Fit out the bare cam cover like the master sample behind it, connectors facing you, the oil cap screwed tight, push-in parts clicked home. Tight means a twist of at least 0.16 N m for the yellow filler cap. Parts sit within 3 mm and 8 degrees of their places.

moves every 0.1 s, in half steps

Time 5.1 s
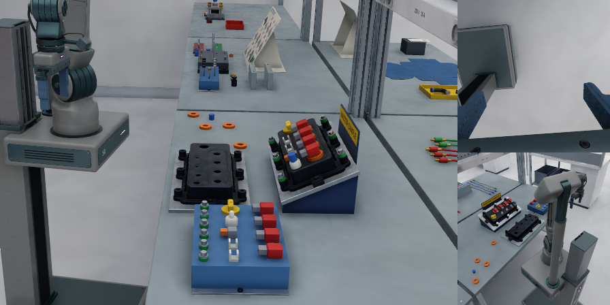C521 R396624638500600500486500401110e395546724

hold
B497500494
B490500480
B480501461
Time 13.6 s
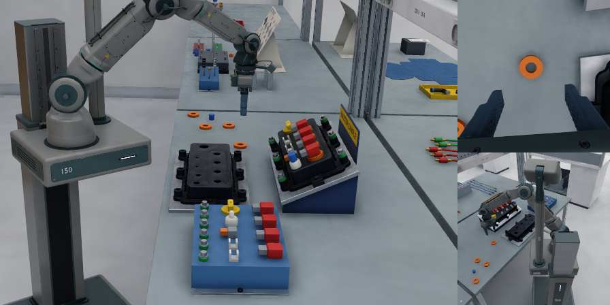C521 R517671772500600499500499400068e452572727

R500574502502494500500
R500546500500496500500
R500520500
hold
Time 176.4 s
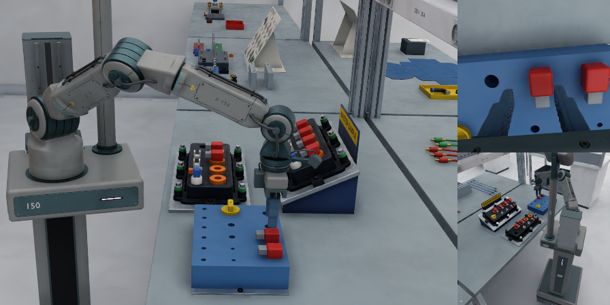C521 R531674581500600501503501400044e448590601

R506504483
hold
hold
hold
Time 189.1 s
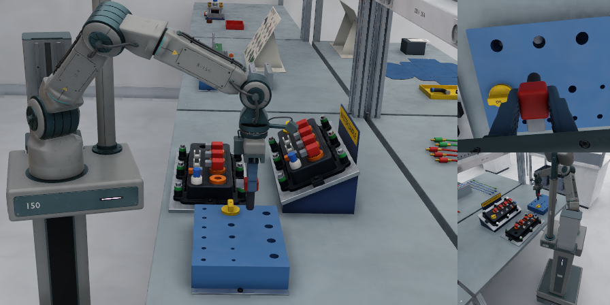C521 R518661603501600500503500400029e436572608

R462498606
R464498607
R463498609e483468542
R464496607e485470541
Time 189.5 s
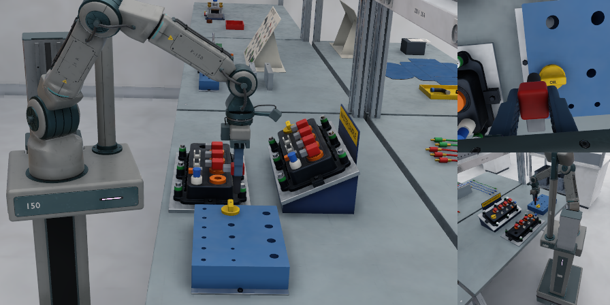C521 R510661626501600500504500400029e432563618

R464496607e487472545
R464498607e491474547
R464500607e493478545
R466502601e497482542
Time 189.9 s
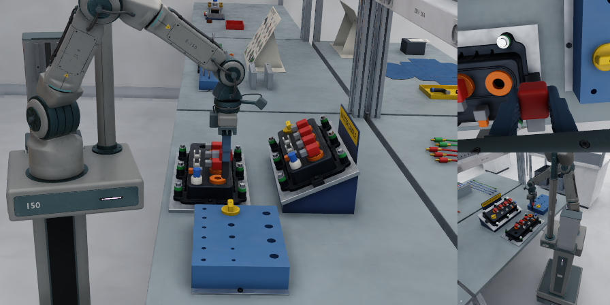C521 R503661646501600500504500400029e429557628

R469508593e500488538
R478512568e505496527
R485514541
R494508515
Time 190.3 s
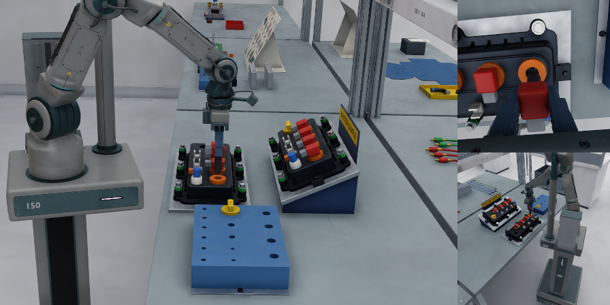C521 R498664662501600500504500400029e430556634

R498502504
hold
hold
R500512500
R502524500
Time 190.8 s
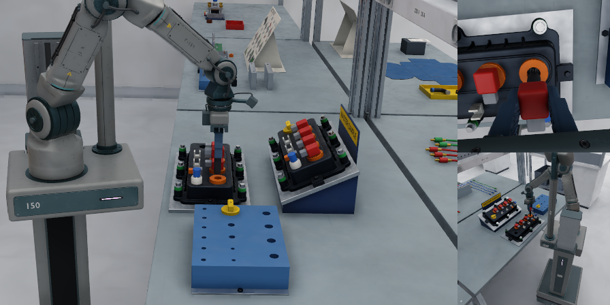C521 R498666662500600500504500400029e431556634

R502528500
R500526500
R498526500
R498524500
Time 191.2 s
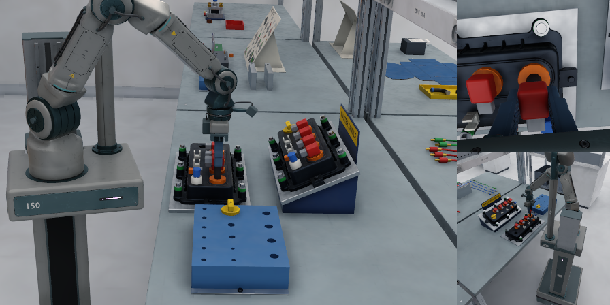C521 R498672662501600500504500400029e434559633

R500524498
R498524500
R498526500
R498524500
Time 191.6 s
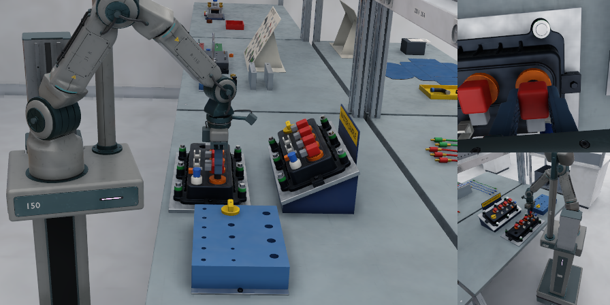C521 R498677662501600500504500400029e437560632

R498524500
R498524500
R498526500
R498524500
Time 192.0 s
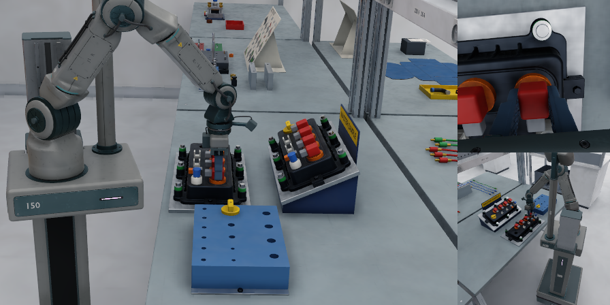C521 R499681662501600500504500400029e440562632

R498524500
hold
hold
R498512500
R498502500500500502512
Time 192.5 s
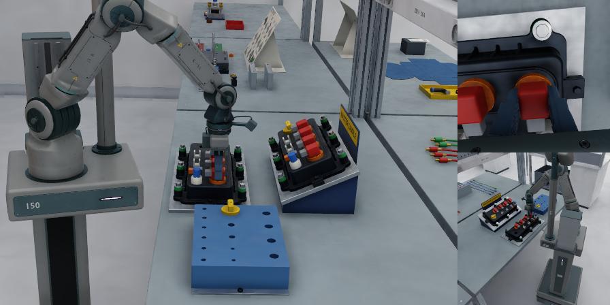C521 R499681662501600500504500400029e440563632

R498500500
hold
hold
hold
hold
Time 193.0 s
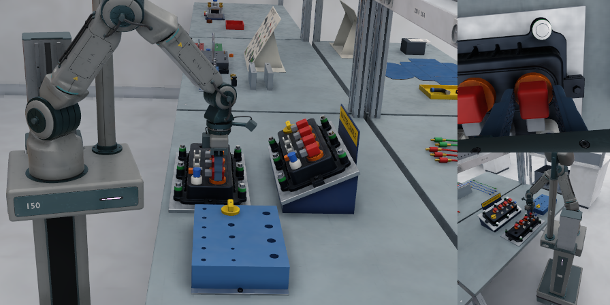C521 R498681662500600500504500400041e440562632

hold
R500498500
R500496500
R500482500
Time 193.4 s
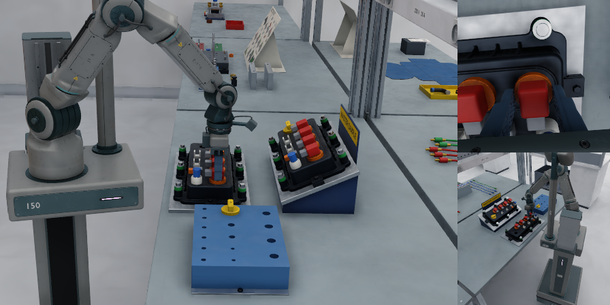C521 R498680662500600500504500400041e440562632

R500466500
R501460494498490500500
R501462488500478500495
R505472476500470500500
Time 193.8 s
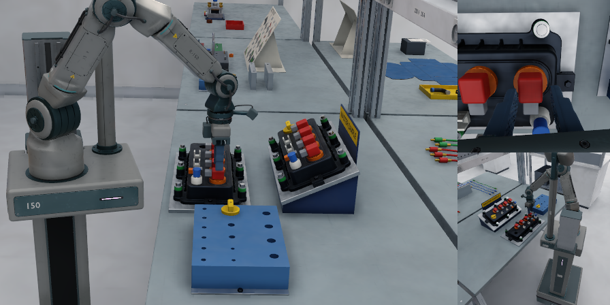C521 R499672660500600500514500401036e436560632

R506482466500466500500e487504468
R507490460500462500500
R507496458500462500500
R507498460500464500500
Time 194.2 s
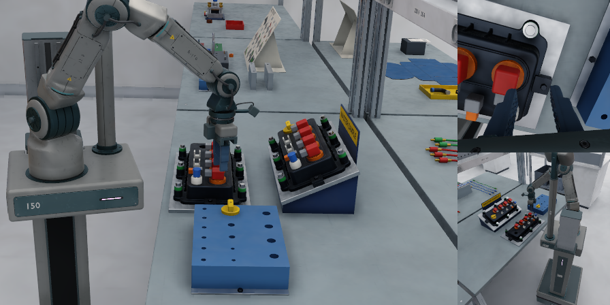C521 R500670652500600500540500408036e433561625

R509500461500464500500
R509502459500462500500
R507502460500462500500
R507502460500464500500
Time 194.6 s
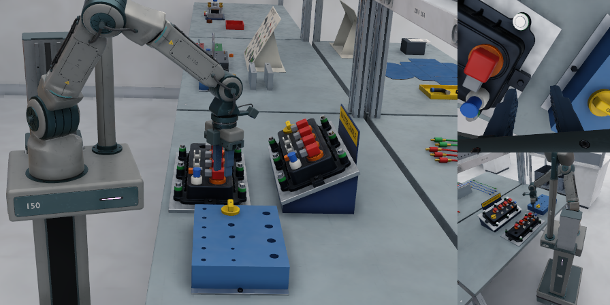C521 R502671643500600500564500423036e433563618

R509502461500464500500
R509504461500464500500
R507504460500462500500
R507504458500462500500
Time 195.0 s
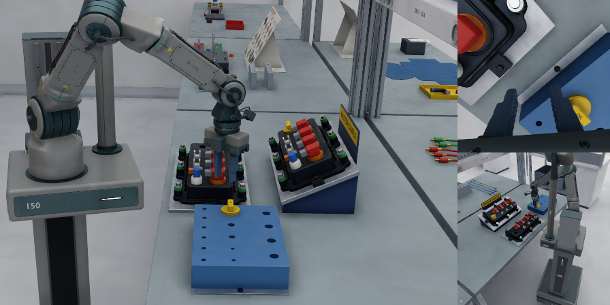C521 R504671635500600500582500443036e432567612

R507504458500464500500
R507504460500464500500
R509502461500464500500
R509504461500464500500
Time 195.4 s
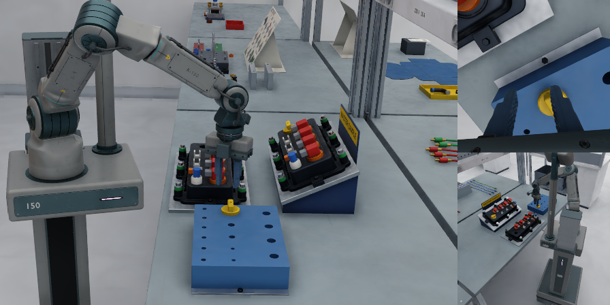C521 R505672626500600500594500467036e431571605

R507506460500462500500e494524465
R507506460500462500500e494526465
R506506462500464500500e495524469
R506508466500468500500
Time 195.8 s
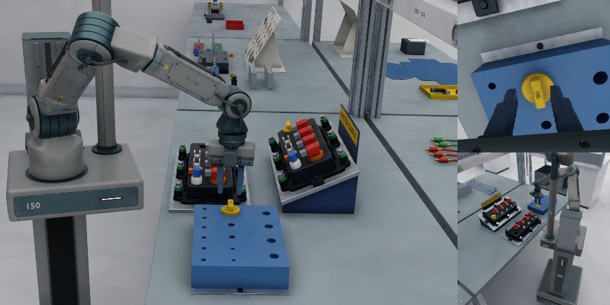C521 R507673619500600500600500491036e430576598

R505510474500474500500
R504506484500486500500
hold
hold
hold
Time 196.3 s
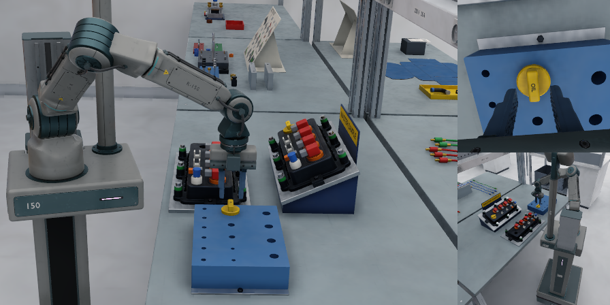C521 R508674615500600500600500503036e430579596

R500516502500498500500
R500532502
R500536502
R500530502
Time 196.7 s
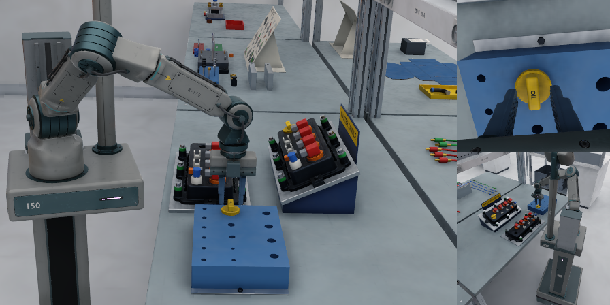C521 R508680615500600500600500504036e432581595

R500518502
R500506500
hold
R498498500498500498464
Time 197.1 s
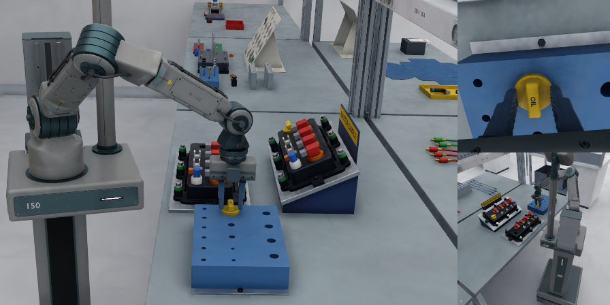C521 R508682616500600500600500504036e433582594

hold
R500500500500500500500
hold
R500496500
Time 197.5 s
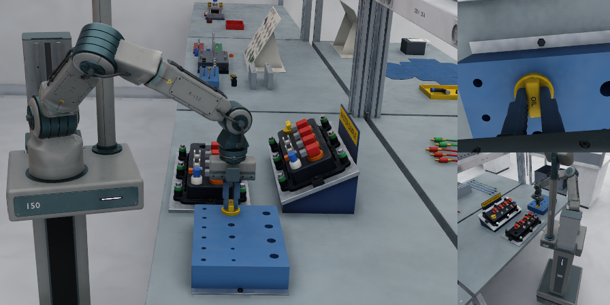C521 R508682616500600500600500504013e432581595

R500480500
R500460502
R497432510
R495412524e473462521
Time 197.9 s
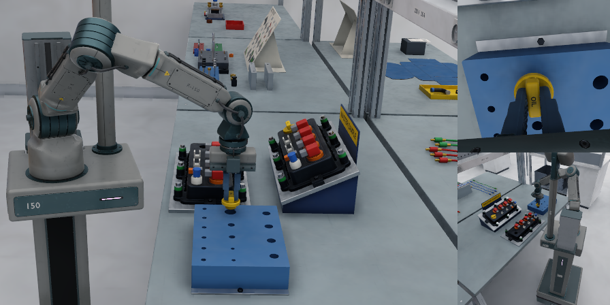C521 R507674616500600500600500504013e430577597

R490416551500502500500
R485438577
R483464599
R480486608500502500500
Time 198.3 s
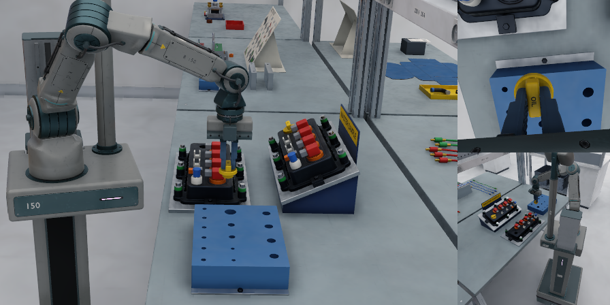C521 R505660631501600500600499503013e427569605

R479498610
R479500610e520484540
R479500612
R479500610500502500500
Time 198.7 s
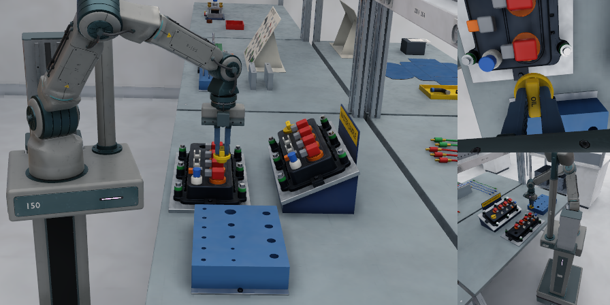C521 R501660652501600499600499502013e431564614

R477500610
R479498610502502500500
R479500610
R479500610
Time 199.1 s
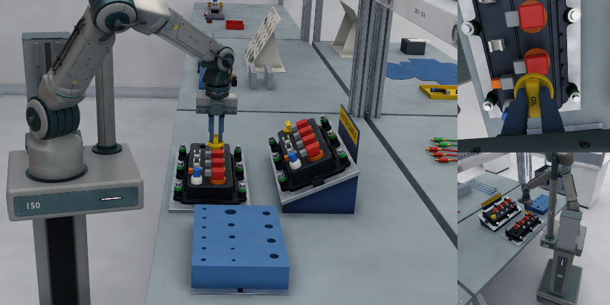C521 R496660679500600500600500501013e436562626

R479500610500502500500e534504554
R479498610e536508556
R479500610e537510561
R479504610e537512565
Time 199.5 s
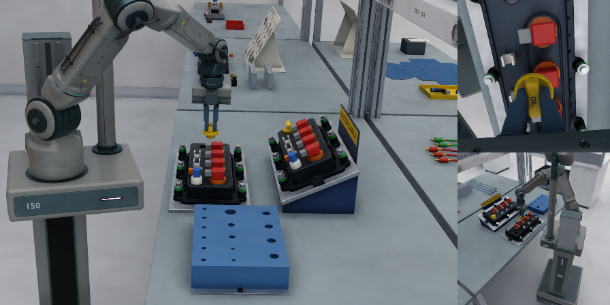C521 R491660703500600500600500500013e444563638

R480514608500502500500e541518567
R480526604
R484546587
R489562565
